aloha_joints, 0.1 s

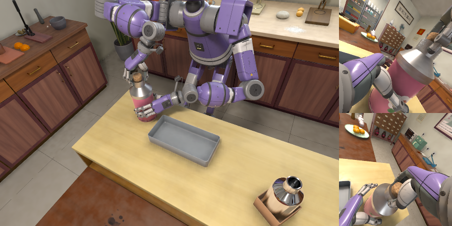R joints 145 26 -102 115 80 -103 126, 485 -79 223, 0 0 -100, 74 -67 0, 43, tips 15 17 124, 24 75 125, 6 75 125, -10 40 64. L joints 55 34 -50 114 32 -26 83, 491 -68 98, 1 -94 -34, -100 2 -8, 96, tips 15 22 117, 21 -115 119, 4 -116 120, -12 -116 117. Torso joints 379. Base. Camera 1003 462 786, -54 -41 -73, -52 85 -10
[0.965, 0.586, -0.866, 1.993, 0.557, -0.447, 1.455, 1.00, 0.015, 0.022, 0.117, 0.021, -0.115, 0.119, 0.004, -0.116, 0.120, -0.012, -0.116, 0.117, 2.525, 0.448, -1.784, 2.001, 1.401, -1.794, 2.203, 0.45, 0.015, 0.017, 0.124, 0.024, 0.075, 0.125, 0.006, 0.075, 0.125, -0.010, 0.040, 0.064, 0.379, 0.000, 0.000, 0.000]

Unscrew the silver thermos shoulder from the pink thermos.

[0.965, 0.567, -0.866, 1.982, 0.545, -0.453, 1.453, 1.00, 0.015, 0.019, 0.119, 0.021, -0.111, 0.122, 0.004, -0.111, 0.123, -0.012, -0.111, 0.120, 2.524, 0.448, -1.784, 2.002, 1.400, -1.793, 2.203, 0.29, 0.019, 0.061, 0.108, 0.021, 0.049, 0.118, 0.005, 0.054, 0.118, -0.010, 0.040, 0.061, 0.379, 0.000, 0.000, 0.000]
